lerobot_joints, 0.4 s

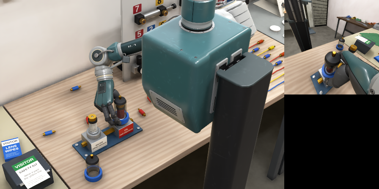R joints 54 26 -84 64 -73 86 103, 410 -73 77, -41 -21 -89, -46 89 0, 51, tips 14 13 124, 24 79 126, 6 79 126, -10 42 56, -22 41 51. Torso joints 858. Base. Camera -480 708 1136, 55 -55 -63, -71 -71 1
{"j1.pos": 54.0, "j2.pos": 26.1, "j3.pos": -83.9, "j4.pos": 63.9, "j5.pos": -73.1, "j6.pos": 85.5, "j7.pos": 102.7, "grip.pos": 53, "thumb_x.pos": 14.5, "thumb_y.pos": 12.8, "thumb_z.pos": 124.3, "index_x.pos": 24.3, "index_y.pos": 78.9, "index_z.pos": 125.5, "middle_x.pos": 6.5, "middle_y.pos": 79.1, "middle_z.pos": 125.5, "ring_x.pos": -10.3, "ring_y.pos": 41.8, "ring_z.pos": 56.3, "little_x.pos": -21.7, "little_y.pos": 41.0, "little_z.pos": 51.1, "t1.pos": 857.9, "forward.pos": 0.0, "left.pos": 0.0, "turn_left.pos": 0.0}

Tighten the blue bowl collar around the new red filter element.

{"j1.pos": 44.9, "j2.pos": 43.2, "j3.pos": -77.2, "j4.pos": 82.6, "j5.pos": -71.5, "j6.pos": 55.7, "j7.pos": 132.7, "grip.pos": 38, "thumb_x.pos": 18.0, "thumb_y.pos": 37.6, "thumb_z.pos": 119.9, "index_x.pos": 22.1, "index_y.pos": 64.7, "index_z.pos": 123.5, "middle_x.pos": 6.1, "middle_y.pos": 63.2, "middle_z.pos": 121.6, "ring_x.pos": -10.4, "ring_y.pos": 42.8, "ring_z.pos": 55.8, "little_x.pos": -21.7, "little_y.pos": 41.9, "little_z.pos": 51.2, "t1.pos": 857.9, "forward.pos": 0.0, "left.pos": 0.0, "turn_left.pos": 0.0}
